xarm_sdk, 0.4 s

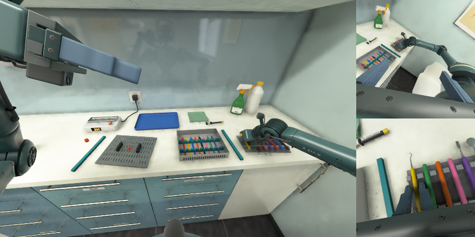R 571 -365 27, 58 -2 -81, -3 -100 0, 16. L 326 73 418, 20 -89 -41, -90 -33 27, 110. Base. Head -1 34. Camera 118 -2 468, 83 -2 -55, -3 -100 0
right.set_servo_cartesian([571.2, -365.4, 26.6, -179.8, -35.7, -1.9])
right.set_gripper_position(126)
left.set_servo_cartesian([326.0, 72.8, 417.9, 147.2, -60.6, -40.5])
left.set_gripper_position(850)
base.move(0.0, 0.0, 0.0)
head.move(-1.5, 33.6)

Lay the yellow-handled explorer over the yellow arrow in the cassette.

right.set_servo_cartesian([571.0, -365.6, 25.1, -179.9, -35.6, -1.8])
right.set_gripper_position(2)
left.set_servo_cartesian([325.9, 72.8, 418.0, 147.3, -60.6, -40.6])
base.move(-0.1, 0.1, 0.0)
head.move(-1.3, 33.5)
